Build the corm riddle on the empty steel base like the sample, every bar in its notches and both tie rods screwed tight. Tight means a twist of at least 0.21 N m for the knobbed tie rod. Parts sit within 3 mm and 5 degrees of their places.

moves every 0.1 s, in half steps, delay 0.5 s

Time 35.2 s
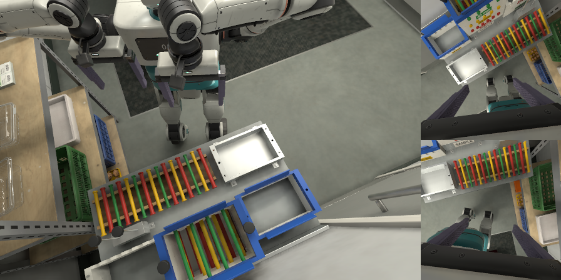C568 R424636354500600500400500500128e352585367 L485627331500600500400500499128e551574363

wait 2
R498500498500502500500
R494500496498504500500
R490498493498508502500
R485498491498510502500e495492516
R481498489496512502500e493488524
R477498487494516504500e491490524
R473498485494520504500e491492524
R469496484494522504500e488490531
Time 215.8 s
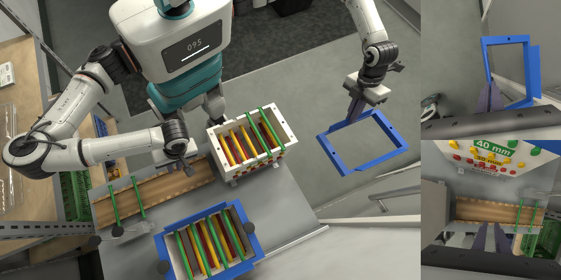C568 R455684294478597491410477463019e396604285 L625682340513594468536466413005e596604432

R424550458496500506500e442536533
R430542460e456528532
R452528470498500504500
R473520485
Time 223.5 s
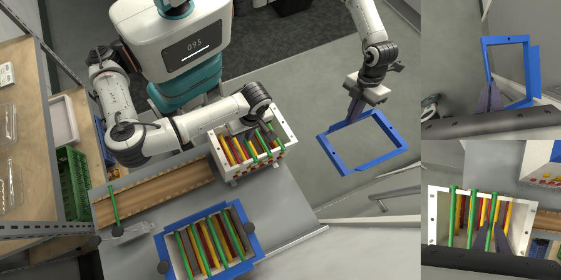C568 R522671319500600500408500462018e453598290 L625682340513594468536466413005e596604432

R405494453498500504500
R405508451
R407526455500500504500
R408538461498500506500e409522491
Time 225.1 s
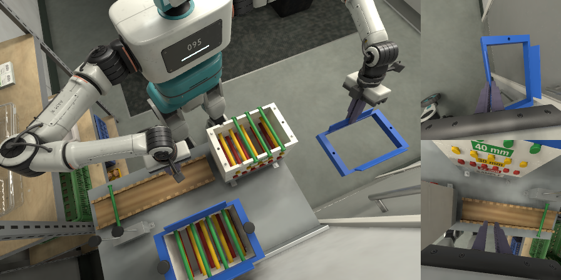C568 R455684293492600497408492462018e383610290 L625682340513594468536466413005e596604432

R406534461498500504500
R406532459496500504500
R406528459496500504500
R408526457
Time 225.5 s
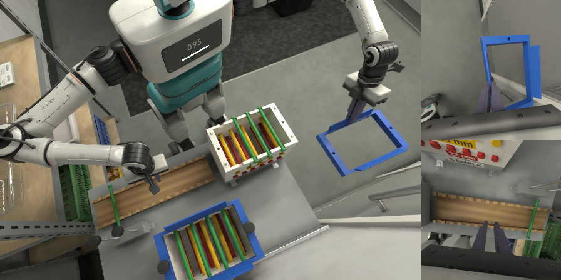C568 R434695286489599496408488462018e367616301 L625681340513594468536466413005e596603432

R414526457498500502500e478506537
R424526462e486508529
R450524473498500502500e493504514
R475520483e502502498
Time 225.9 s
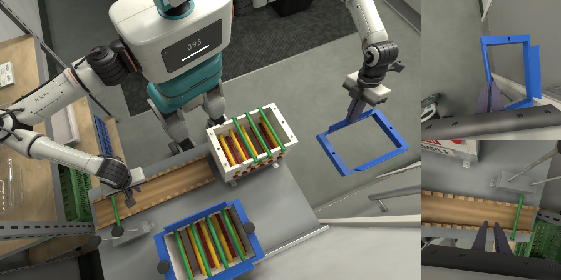C568 R416702278487599495409486462018e358618311 L625681340513594468536466413005e596603432

R492514492
R498510498
hold
hold
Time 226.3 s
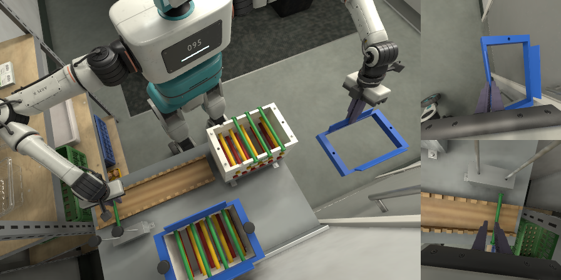C568 R395708268485599494409484462018e352619320 L625681340513594468536466413005e596604432

hold
hold
R496522498
R492544498500502502500
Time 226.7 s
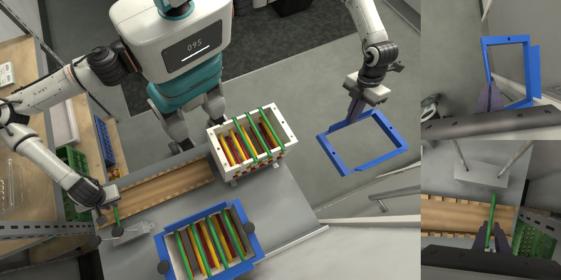C568 R393711267485599493409483462018e352619320 L625682340513594468536466413005e596604432

R492540496
R496524498
R498512500
hold
hold
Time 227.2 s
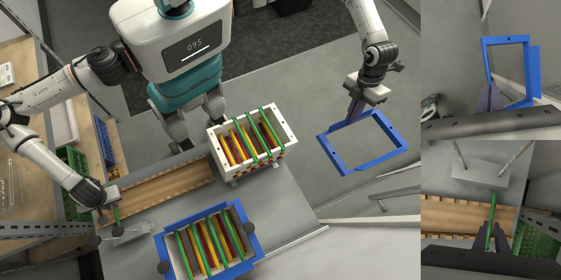C568 R393716266484598494409482463018e353619318 L625682340513594468536466413005e596604432

R502498500500500498482
hold
R500500500
hold
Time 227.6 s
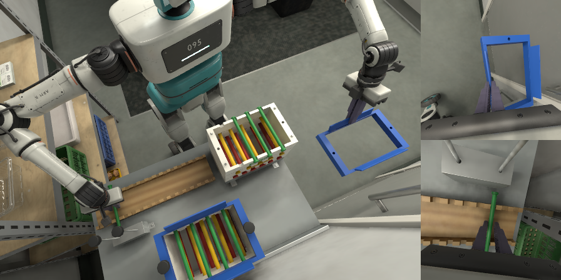C568 R392720266483598493409482463018e354619317 L625681340513594468536466413005e596604432

hold
hold
R500470500
R502442504
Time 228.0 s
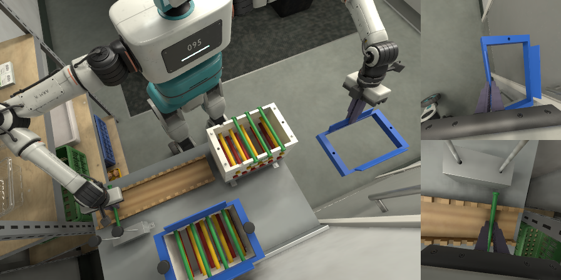C568 R392719266484599493409483463011e354619317 L625682340513594468536466413005e596604432

R519442519
R540454536502500500500
R559462553
R572464564504500498500
R577460562
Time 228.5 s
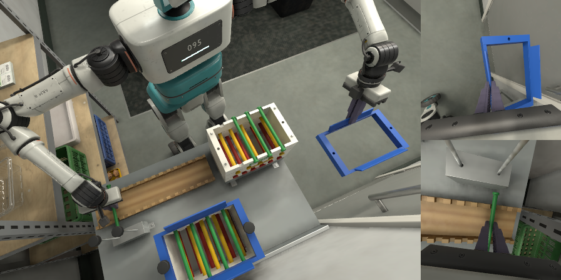C568 R392713266484599493409483463010e352619320 L625682340513594468536466413005e596604432

R579454552504500498500
R584448536506500496500
R587442523506500496500
R587440519504500496500e555478435 Le498500504
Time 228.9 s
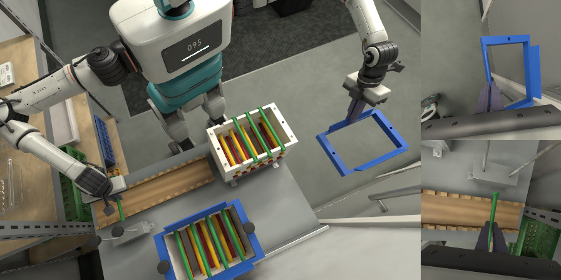C568 R405704277485599494409484463010e353619319 L625682340513594468536466413005e596604432

R587440519504500496500e561472437
R587438519504500496500e563466443
R585442526506500496500
R587442525506502496500
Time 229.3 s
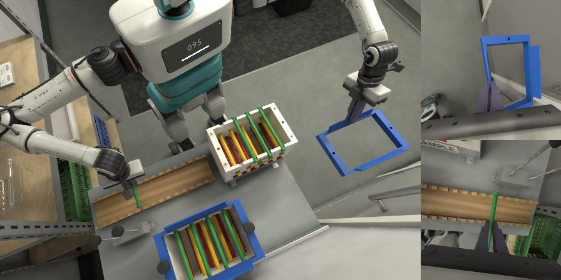C568 R423692286487599497408487462010e360617308 L625681340513594468536466413005e596604432

R589444525506502496500
R592450527504500496500
R594456529504500494500
R596462531504500494500e587468475
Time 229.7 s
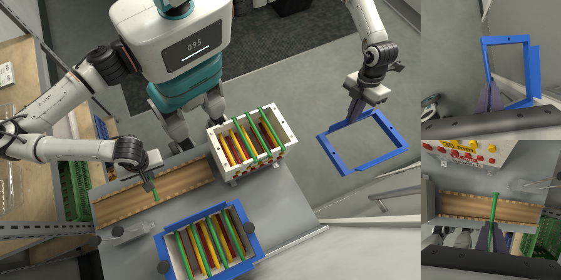C568 R440680290489599499408489462010e371612298 L625682340513594468536466413005e596603432

R598468531504500496500e595468481
R602476531504500496500e595474487
R602482533504500496500e598478495
R602488533502500496500
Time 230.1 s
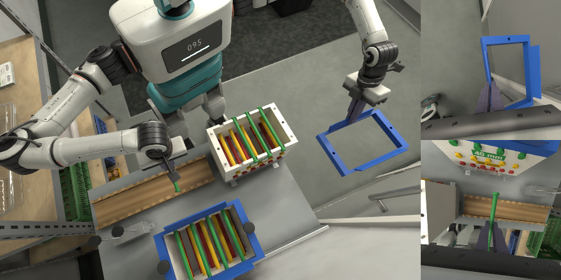C568 R464667297492600503408494462010e394602286 L625682340513594468536466413005e596603432

R600494533502500496500
R594504535502500496500
R584510534502500496500
R557514525
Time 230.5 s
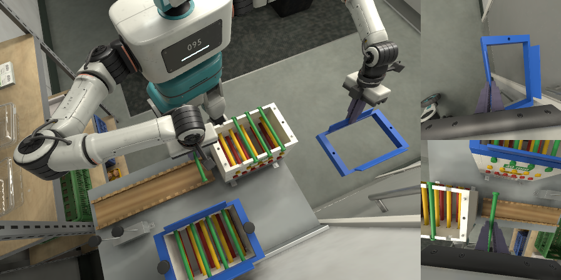C568 R486661304494600506407497462010e417596283 L625682340513594469536466413005e596603432

R529514514
R510512505
R502508500502500498500
R500504500
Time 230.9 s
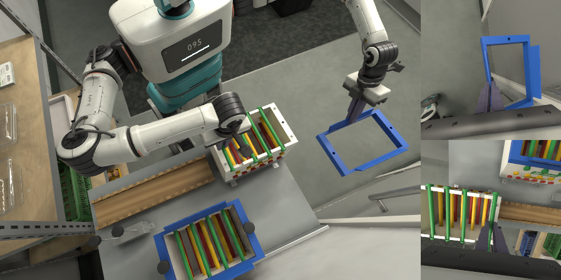C568 R507661312495600508407499462010e438595285 L625682340513594468536466413005e596603432

hold
hold
R498516498e500500500
R496530498
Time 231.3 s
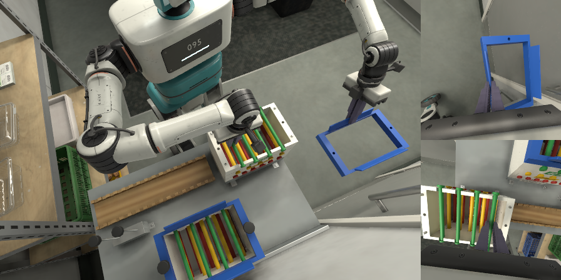C568 R511664314497600508407500462010e441597286 L625681340513594468536466413005e596603432

R496526502
R496516504498500498500
R496510504494500498500
R498508500490502497500
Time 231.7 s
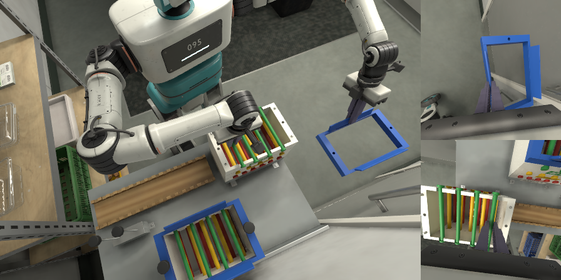C568 R511666313497600508407500462010e441597286 L625682340513594468536466413005e596603432

R498508498490502497500
R500508498492500496510
R498506498496500498509
hold
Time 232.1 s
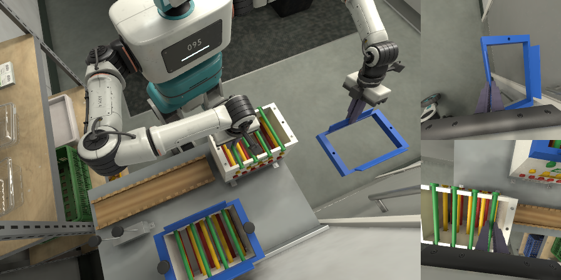C568 R511670314498600506408500462010e441598285 L625682340513594468536466413005e596603432

hold
hold
R500500500
hold
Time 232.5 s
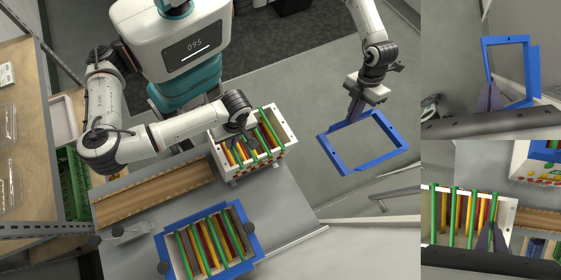C568 R511671314501600500408501462010e441598285 L625682340513594468536466413005e596603432

hold
hold
R500466500500500500531 L480474499
R498436498500502500500 L458448498
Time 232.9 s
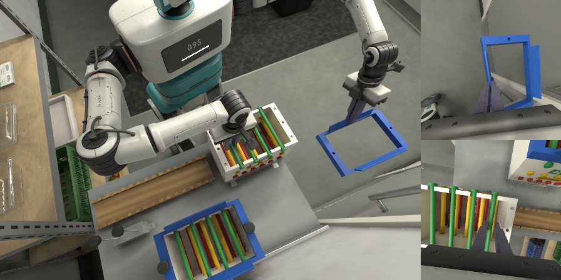C568 R510672314500600500407500462019e441598285 L625682340513594468536466413005e596603432

R481432487496508498500 L442426499
R462442470492512498500 L432420498
R443452453490516499500 L426418494
R431462438488522497500e418478496 L421420492498502500500
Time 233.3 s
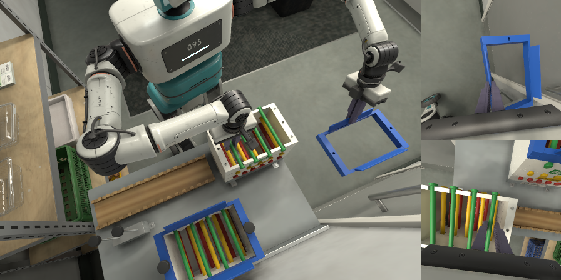C568 R511669313500600500407500462019e440597286 L623680340513594469536466413005e596603433

R422476430486524497500e410486499 L415426490
R420488426484526499500e414496501 L411434487
R420492424484530499500 L405448483
R422492424482530499500 L401458483496500500500
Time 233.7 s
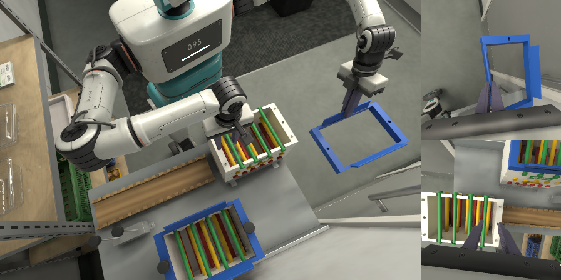C568 R503656307501600495404500470050e431590286 L609663339514594468536466413005e594598436

R422494428480530501500 L397468487e484460469
R424492432480532503500 L395472492e482458467
R424492434480532505500 L394476500e480460467
R425496436482532505500 L394478508e479460473
